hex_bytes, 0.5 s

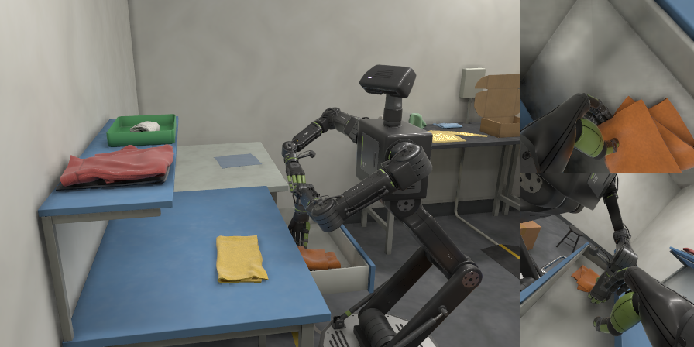R 161 692 1814, 6 94 -34, 13 -35 -93, 56, tips 15 11 124, 21 83 125, 4 83 125, -13 83 121, -28 86 109. L 160 848 1622, 0 74 -67, 20 -66 -72, 39, tips 15 -20 124, 21 -73 126, 4 -74 126, -13 -74 122, -28 -77 109. Base. Camera 1574, 0 31 95, 100 1 0

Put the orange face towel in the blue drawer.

8008008008008008006958008008008008008008008008008008008008008008007FE8208178287EE7FD8967FD82C8008017C87F48007D47F48007CD8007FF7D7800800800800
